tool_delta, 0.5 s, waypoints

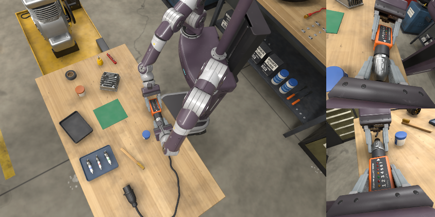R 43 1033 469, 27 57 -77, -94 -1 -33, 56. L 72 1034 384, -18 61 77, 95 -10 30, 44. Base. Camera 1060, 8 91 41, 100 -9 0

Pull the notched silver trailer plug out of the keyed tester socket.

R498502498498500502490 L497502496506500496490 B500500500
